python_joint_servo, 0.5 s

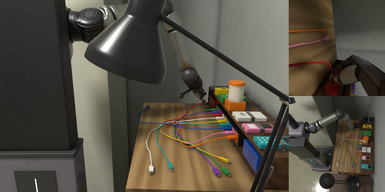R joints 130 60 -45 92 -46 41 -26, 278 -627 47, -1 -58 -81, 100 -2 0, 0, tips 13 32 105, 13 49 105, 5 38 54, -8 36 48. Torso joints 829. Base. Camera -808 -349 392, 96 1 -28, 0 -100 -1
arm.servo_j([2.276, 1.039, -0.787, 1.606, -0.798, 0.712, -0.454])
arm.gripper.move(0.000)
arm.move_thumb(0.013, 0.032, 0.105)
arm.move_index(0.013, 0.049, 0.105)
arm.move_middle(0.005, 0.038, 0.054)
arm.move_ring(-0.008, 0.036, 0.048)
torso.move(0.829)
base.move(0.000, 0.000, 0.000)

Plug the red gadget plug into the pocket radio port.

arm.servo_j([2.272, 1.044, -0.787, 1.595, -0.779, 0.705, -0.452])
arm.move_thumb(0.014, 0.039, 0.102)
arm.move_index(0.014, 0.042, 0.103)
